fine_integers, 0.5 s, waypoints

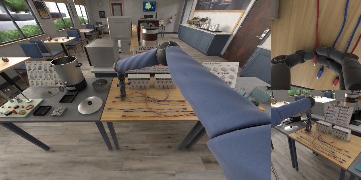R 900 141 7, 0 4 -100, -97 -25 -1, 3, tips 0 -14 159, 15 10 160, -15 13 160. Base. Camera 144 -1 710, 77 0 -64, 0 -100 0
89984,14052,678,-24596,19015,407,296,0,-1417,15887,1517,980,15993,-1517,1279,16040,0,0,0

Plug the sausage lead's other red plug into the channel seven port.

89908,13888,3531,-24008,19760,328,0,0,229,14764,1517,-226,15193,-1517,-140,15221,17,64,-1
